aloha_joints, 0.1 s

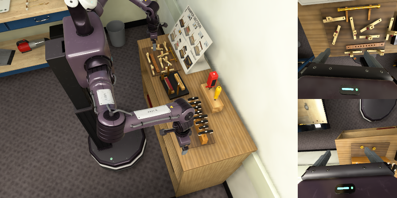R joints 4 108 -18 107 -71 13 105, 362 -496 213, 0 0 -100, 0 100 0, 110. L joints 105 57 -125 103 -66 3 -55, 456 304 124, 0 0 -100, -16 -99 0, 109. Torso joints 840. Base. Camera 149 -869 1229, 11 54 -83, 96 -26 -4
[1.829, 0.986, -2.190, 1.797, -1.146, 0.049, -0.959, 0.99, 0.072, 1.888, -0.318, 1.864, -1.248, 0.235, 1.841, 1.00, 0.840, 0.000, 0.000, 0.000]

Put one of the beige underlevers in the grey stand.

[1.802, 0.938, -2.177, 1.751, -1.134, 0.059, -1.239, 0.64, 0.076, 1.889, -0.323, 1.866, -1.246, 0.235, 1.841, 1.00, 0.840, 0.000, 0.000, 0.000]
